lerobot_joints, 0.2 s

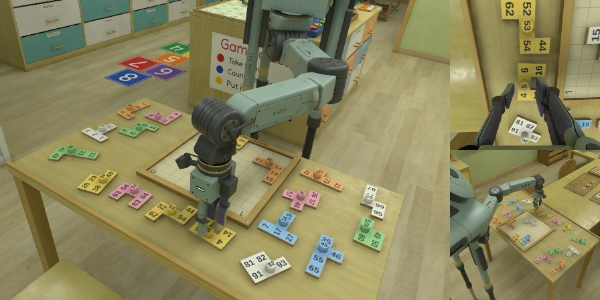R joints -31 95 91 62 84 92 73, 876 4 49, -1 0 -100, -97 23 1, 40. Torso joints 550. Base. Camera 1390 178 603, -79 -24 -56, -34 94 8
{"j1.pos": -31.4, "j2.pos": 95.3, "j3.pos": 91.0, "j4.pos": 61.8, "j5.pos": 84.4, "j6.pos": 92.1, "j7.pos": 73.0, "grip.pos": 33, "t1.pos": 550.4, "forward.pos": 0.0, "left.pos": 0.0, "turn_left.pos": 0.0}

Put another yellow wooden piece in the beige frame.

{"j1.pos": -31.5, "j2.pos": 95.2, "j3.pos": 91.2, "j4.pos": 62.2, "j5.pos": 84.8, "j6.pos": 91.5, "j7.pos": 72.7, "grip.pos": 33, "t1.pos": 550.5, "forward.pos": 0.0, "left.pos": 0.1, "turn_left.pos": 0.0}
